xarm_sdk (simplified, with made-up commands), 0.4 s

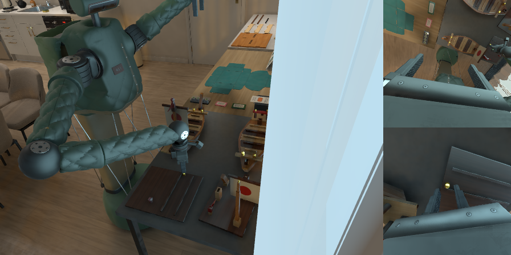R 603 -287 58, 0 0 -100, 52 -85 0, 33. L 523 196 623, 0 0 -100, 14 -99 0, 110. Camera 1043 -1044 907, -36 73 -58, 92 39 -8
right.set_servo_cartesian([603.3, -287.3, 58.3, 179.9, 0.1, 31.3])
right.set_gripper_position(255)
left.set_servo_cartesian([523.2, 196.0, 622.9, -179.8, 0.1, 7.9])
left.set_gripper_position(850)

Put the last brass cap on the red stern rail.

right.set_servo_cartesian([602.2, -286.5, 29.0, 179.9, 0.1, 31.3])
left.set_servo_cartesian([523.5, 196.0, 622.8, -179.8, 0.1, 7.9])
